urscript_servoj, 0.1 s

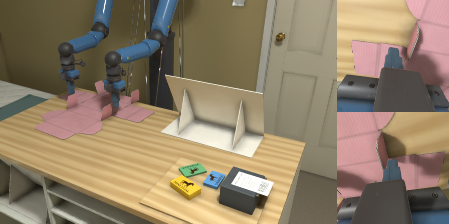R joints -9 20 72 0 -91 10, 551 -139 80, 1 0 -100, -2 -100 0, 0. L joints -7 20 71 0 -91 5, 558 161 80, 0 0 -100, -2 -100 0, 0. Torso joints 797. Base. Camera 1669 1103 737, -78 -45 -44, -51 86 0
servoj([-0.1594, 0.3454, 1.2495, 0.0039, -1.5888, 0.1797]) # right
rq_move(255) # right
servoj([-0.1145, 0.3574, 1.2323, -0.0013, -1.5850, 0.0896]) # left
rq_move(255) # left
set_torso([0.797])
set_base([0.000, 0.000, 0.0000])

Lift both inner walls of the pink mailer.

servoj([-0.0599, 0.2380, 1.3772, 0.0009, -1.6155, 0.0800]) # right
servoj([-0.0114, 0.2569, 1.3505, -0.0040, -1.6079, -0.0136]) # left
rq_move(254) # left
